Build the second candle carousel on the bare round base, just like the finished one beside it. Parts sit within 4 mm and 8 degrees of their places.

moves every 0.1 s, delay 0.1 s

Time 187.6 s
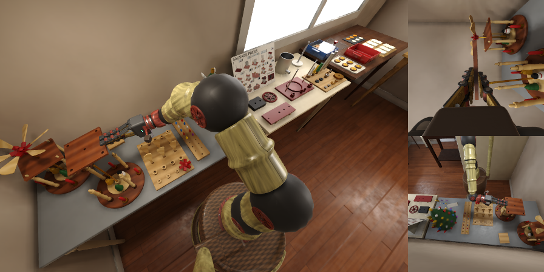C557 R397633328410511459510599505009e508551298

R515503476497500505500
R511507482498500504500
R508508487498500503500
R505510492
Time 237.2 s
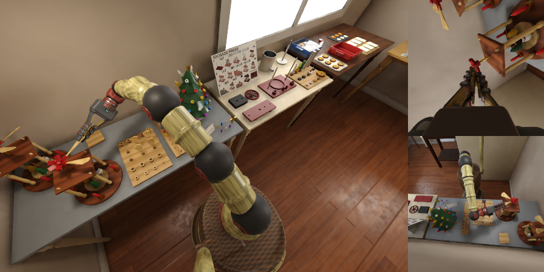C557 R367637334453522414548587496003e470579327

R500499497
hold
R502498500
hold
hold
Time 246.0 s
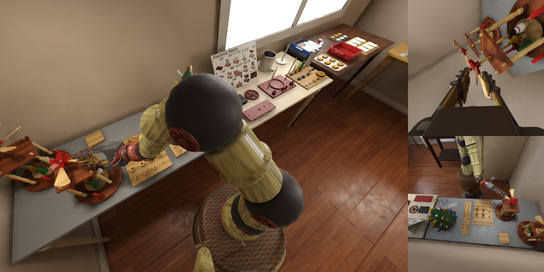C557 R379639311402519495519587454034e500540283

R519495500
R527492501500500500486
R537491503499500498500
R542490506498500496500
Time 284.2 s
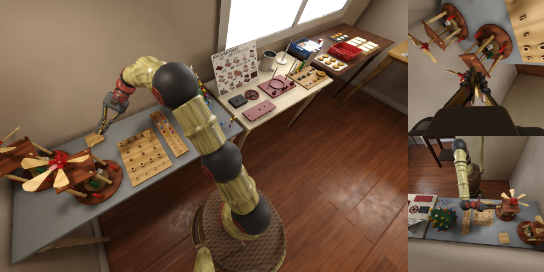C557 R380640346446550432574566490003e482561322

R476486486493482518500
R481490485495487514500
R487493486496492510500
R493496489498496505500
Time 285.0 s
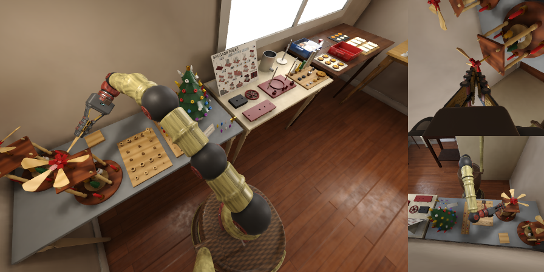C557 R367634338459528413553585502003e468581328

hold
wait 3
R502498498
R502498497
R502498495500501499500
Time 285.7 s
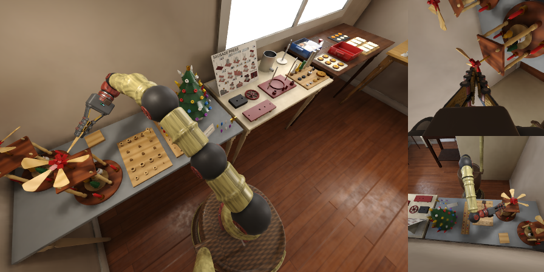C557 R367634338459528413553585502003e468581328

R502497495
R502497495
R501498495501500500500
R499499494
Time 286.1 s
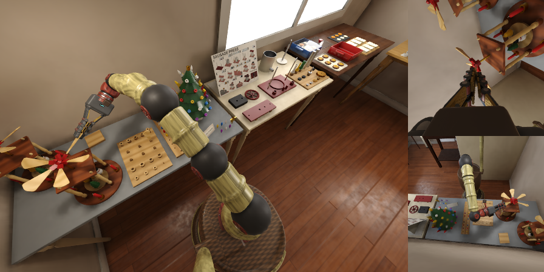C557 R367634337458528414554584502003e469579327

R499498494501500500500
R499497494502500499500
R499496494502500499500
R499495494502500499500
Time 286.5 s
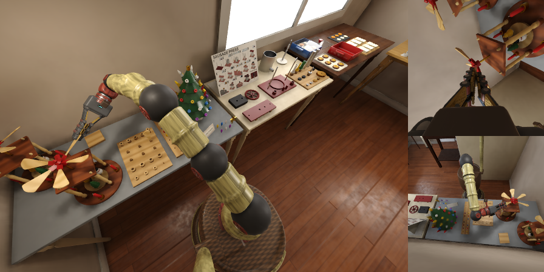C557 R366634334458531414555584503003e469577326

R499497494
R499499494
R499500494
R500500495
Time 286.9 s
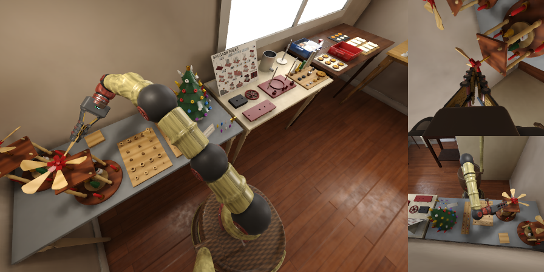C557 R365634332459532415555583504003e468576324

R501499496
hold
hold
hold
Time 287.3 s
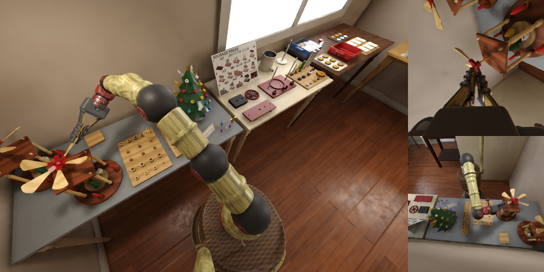C557 R364634331458532415555583504003e468576324

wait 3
R501498499
R501498498
R501499496500501500500
R502499494501503501500
R505499492501507501500
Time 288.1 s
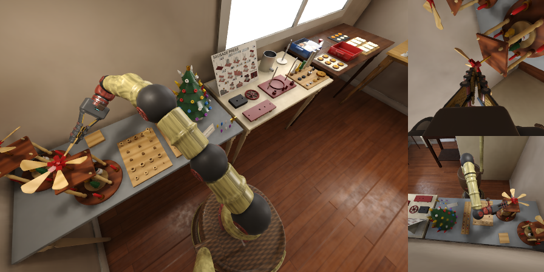C557 R364634331458532415555583504003e468575323

R509499491500512501500
R514499490500517501500
R517499489500521501500
R518499488501522501500
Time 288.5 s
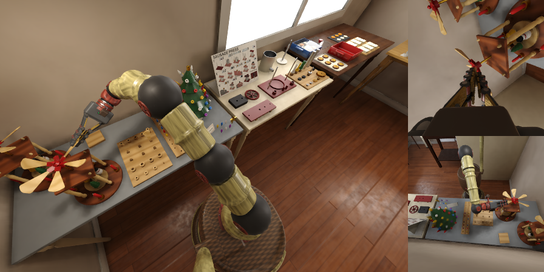C557 R367635327445531423554584495003e475564318

R516499487501522501500
R514499486500521500500
R513499485500521500500
R512499484500522501500
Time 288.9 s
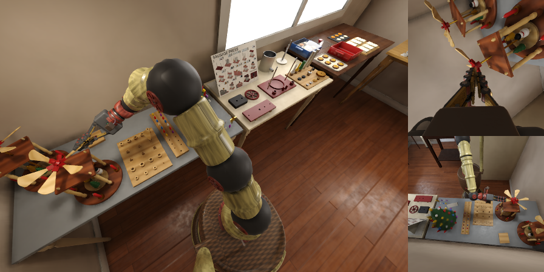C557 R371635323425530441549585481003e487548306

R511499482500522501500
R510499482500522501500
R508500482500522501500
R506500483500520501500
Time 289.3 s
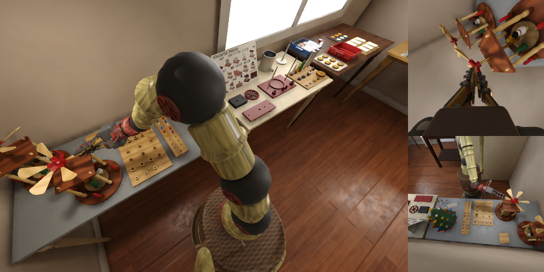C557 R376636316409529471538586466003e496538293

R504500485500517501500
R503498490500512501500
R502498494499507500500
hold
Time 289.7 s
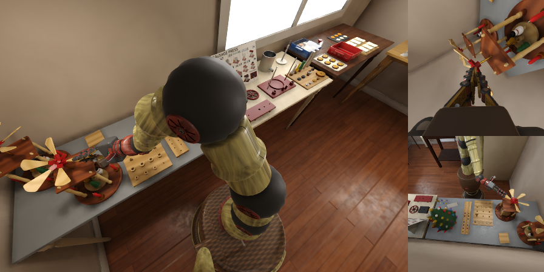C557 R377636311404528494527586458003e500535283

R501498499500501500500
hold
hold
hold
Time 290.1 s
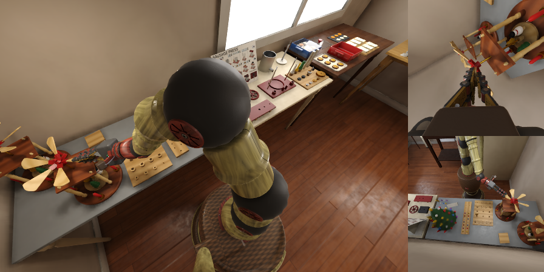C557 R377636310404528497526586457003e501534281

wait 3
R501498499500500500528
hold
hold
R502498500
hold
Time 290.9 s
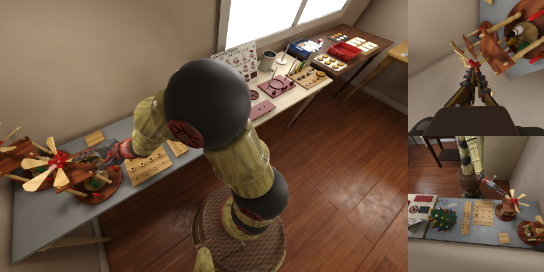C557 R377636310404528497527586457003e501534281

hold
hold
hold
hold
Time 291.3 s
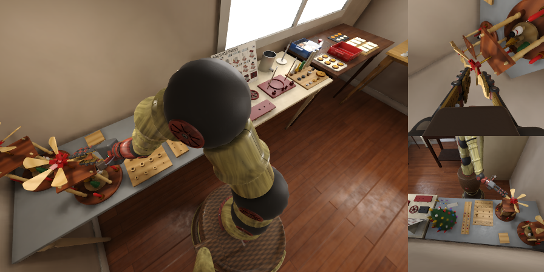C557 R377636310404528497527586457033e501534281

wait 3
R505497499
R510496500
R518493500
R525491501500500500486
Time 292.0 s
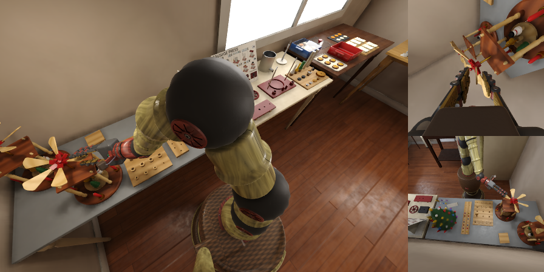C557 R379636310404528497527586457034e502534281

R534489502
R539489505498500498500
R537494513496500492500
R530500522493501485500
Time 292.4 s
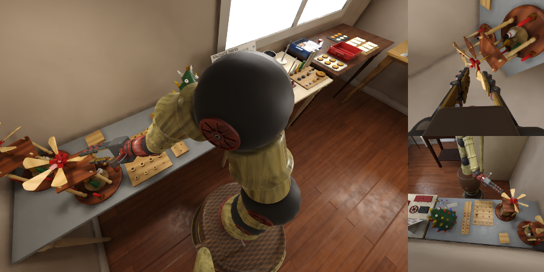C557 R391633311404528496527586456034e512530278

R523507530492503481500
R519511535493504480500
R517514538494505480500
R517516540495506480500
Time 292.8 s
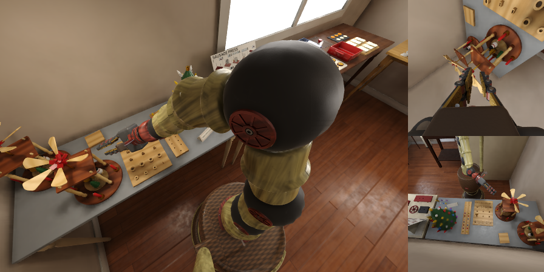C557 R401635322413549495544572447020e518527277

R516517540497507481500
R515518539497507481500
R513519538497507481500
R512519539497506481500
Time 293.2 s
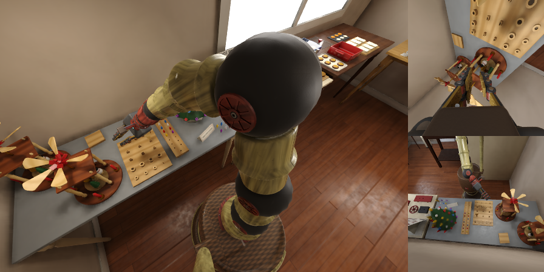C557 R407643337429570497557555438020e516528282

R510520538496506481500
R509519538495506480500
R508520538496507477500
R507519538497508475500
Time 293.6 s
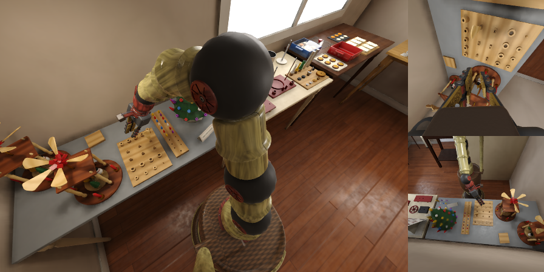C557 R412651353450587497563534430020e507532292

R505520535498510475500
R503520531499512475500
R502523524501512477500
R500525518502510482500
